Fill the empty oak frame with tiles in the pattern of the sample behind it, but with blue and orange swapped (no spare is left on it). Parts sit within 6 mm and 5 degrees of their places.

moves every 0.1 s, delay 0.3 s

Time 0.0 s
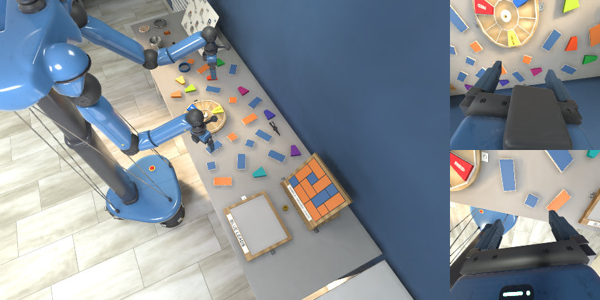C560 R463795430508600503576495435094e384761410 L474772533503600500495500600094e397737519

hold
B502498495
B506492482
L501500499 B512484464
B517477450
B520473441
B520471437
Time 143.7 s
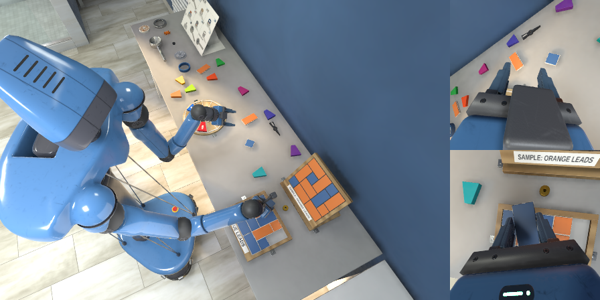C560 R541823356543584534562500422046e443804326 L501796471572562530492550414059e410820433

R515509457499510500500
R513513463499506500500
R508515477500503500500
R504514489
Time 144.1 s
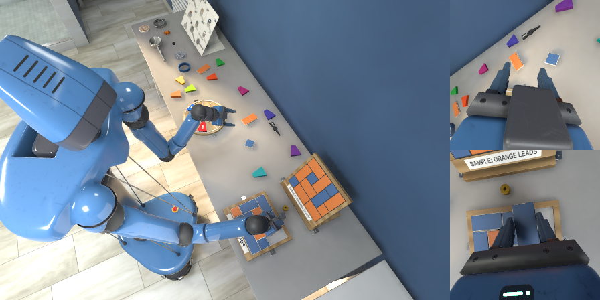C560 R548825337548584526546501411046e445803321 L501796471572562530492550414059e410820433

R501509496
R500503499
hold
hold
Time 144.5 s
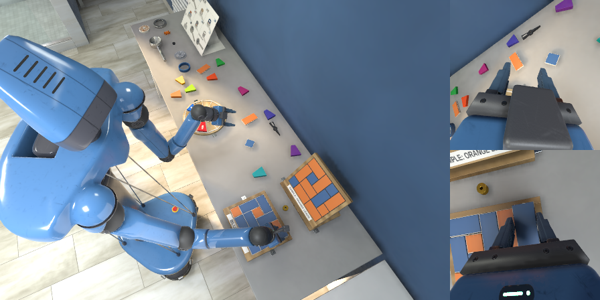C560 R552831328549584524543501410046e446802317 L501796471572562530492550414059e410820433

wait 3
R499501500
R499504500499500499500
R500506500
R500505500
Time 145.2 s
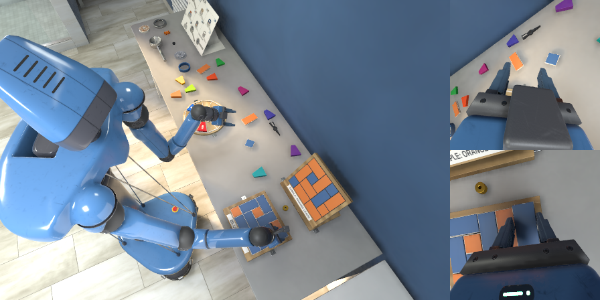C560 R552832328549584524543501410046e446802317 L501796471572562530492550414059e410820433

R499504500
R499503500
hold
hold
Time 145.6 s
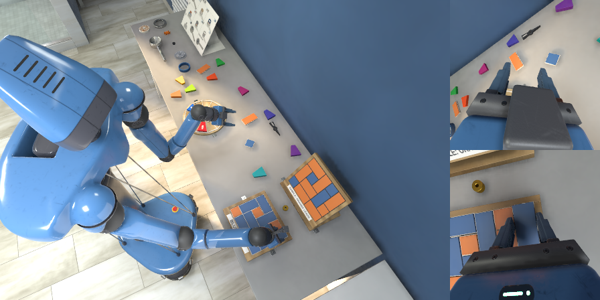C560 R552834328550584523543499410046e445803317 L501796471572562530492550414059e410820433

hold
R500499500500500500513
hold
hold
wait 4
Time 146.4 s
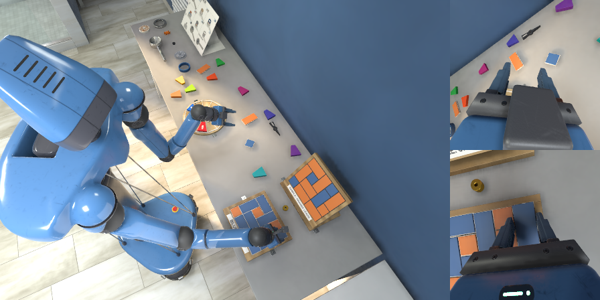C560 R552835328550584523543499410046e444803317 L501796471572562530492550414059e410820433

hold
R500494500
R499485500500500500535
R496472500
R493463500
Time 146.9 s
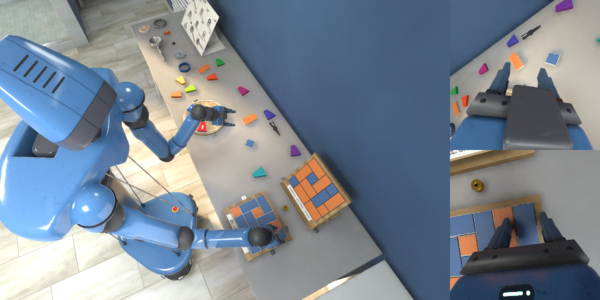C560 R552834328550584523543499410059e445803317 L501796471572562530492550414059e410820433

R486459500
R477461499
R469466498
R464471498
